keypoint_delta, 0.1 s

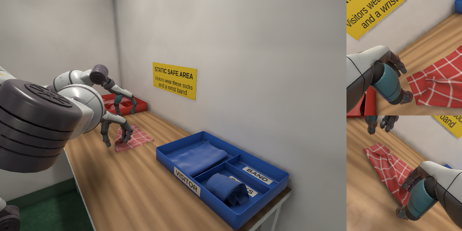R -265 433 787, -1 100 0, 75 1 66, 56, tips 21 20 153, 30 96 155, 6 96 154. L -272 377 1024, -1 100 0, -83 -1 -55, 56, tips 21 -20 154, 30 -96 155, 5 -96 154. Base. Camera 477, 0 36 93, 100 -1 0

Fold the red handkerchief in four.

R505487505t500500500i500500500m500499500 L501502501496500498504500503t500501500i500500500m500500500 B500500500
